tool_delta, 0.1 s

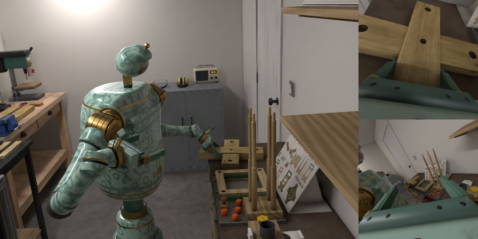R -129 423 1111, 65 7 76, 73 23 -65, 110. L 192 877 2098, 74 66 -12, -16 0 -99, 95. Base. Camera 911, -2 30 95, 100 7 0

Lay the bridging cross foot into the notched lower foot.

R500500499 L498502501500500500515 B500500500
